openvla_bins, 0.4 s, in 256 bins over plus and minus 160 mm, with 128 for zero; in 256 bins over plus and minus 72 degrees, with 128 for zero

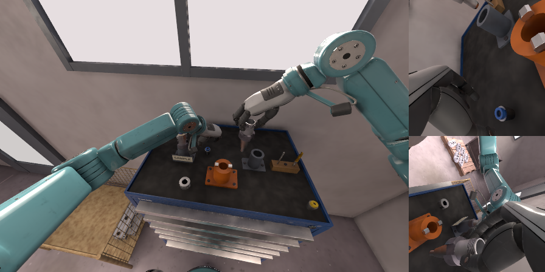R 131 -31 397, -3 49 87, -100 6 -7, 24, tips 16 26 125, 21 65 126, 4 65 125. L 17 27 583, -15 47 87, -92 26 -29, 34, tips 15 -13 124, 15 -81 125, 6 -43 74. Base. Camera 479, 0 -75 -66

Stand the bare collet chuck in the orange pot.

109 136 125 128 108 110 25 128 128 128 128 128 128 128 128 128 128 128 128 128 128 128 90 128 128 128 128 128 128 128 128 128 128 128 128
